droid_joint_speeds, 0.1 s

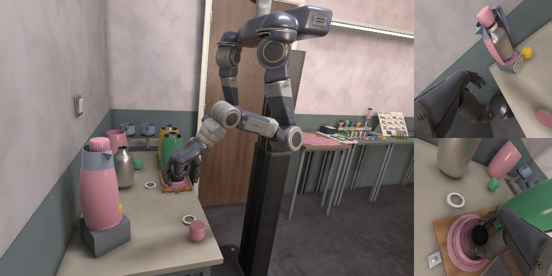R joints -34 -12 8 67 -43 -57 102, 323 -227 58, -3 -2 -100, 62 -79 0, 49, tips 15 14 124, 24 78 125, 6 78 125, -10 43 56, -22 42 51. L joints -28 -15 49 116 22 -70 -17, 380 304 312, 0 0 -100, -100 -1 0, 64, tips 15 -7 124, 24 -86 125, 7 -86 125, -10 -40 66, -21 -39 60. Torso joints 828. Base. Camera 493 908 635, -27 -92 -29, -96 26 8

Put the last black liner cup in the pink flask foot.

[0.00, 0.12, -0.01, -0.12, 0.04, -0.19, -0.15, 0.65, 0.000, 0.000, 0.000, 0.000, 0.000, 0.000, 0.000, 0.000, 0.000, 0.000, 0.000, 0.000, 0.000, 0.000, 0.000, 0.00, 0.00, 0.00, 0.00, 0.00, 0.00, 0.00, 0.33, 0.000, 0.000, 0.000, 0.000, 0.000, 0.000, 0.000, 0.000, 0.000, 0.000, 0.000, 0.000, 0.000, 0.000, 0.000, 0.000, 0.000, 0.000, 0.00]
